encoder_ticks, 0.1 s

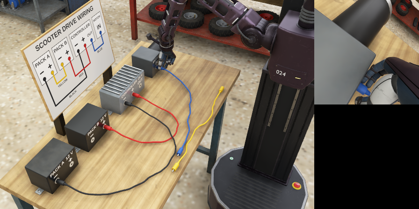R joints 0 122 -87 106 -45 18 -42, 81 -565 45, 46 -8 -88, -89 1 -46, 24, tips 12 21 105, 20 58 106, 5 57 105, -8 34 55, -18 33 49. Torso joints 660. Base. Camera 1261 105 1072, -63 -37 -68, -50 86 0
2053,3437,1060,3256,1531,2253,1574,24,12,21,105,20,58,106,5,57,105,-8,34,55,-18,33,49,660,0,0,2048

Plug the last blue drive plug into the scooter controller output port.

2061,3495,1063,3304,1539,2270,1574,26,13,20,105,19,58,105,5,58,106,-8,34,55,-18,33,50,660,0,0,2048
